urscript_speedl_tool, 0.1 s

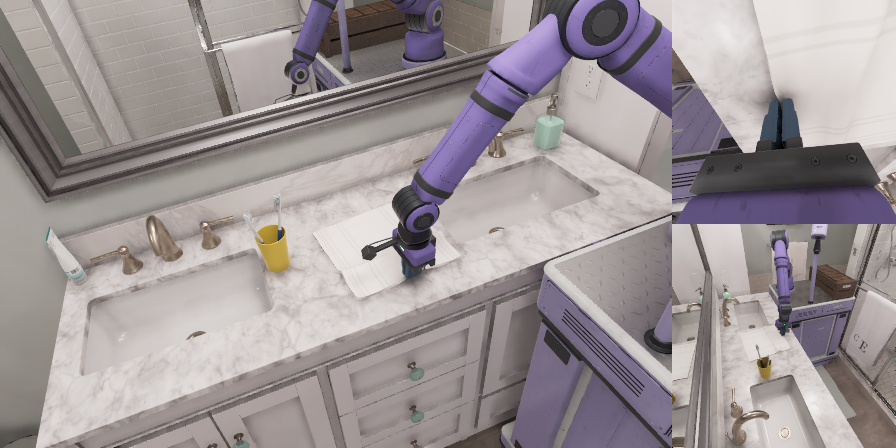R 83 732 712, -4 100 9, -41 -10 91, 3. Camera 1669, -8 63 77, 99 12 0

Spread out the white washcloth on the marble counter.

speedl(in_tool([0.002, -0.039, 0.013, -0.17, 0.05, 0.00]), a=5)
rq_move(245)
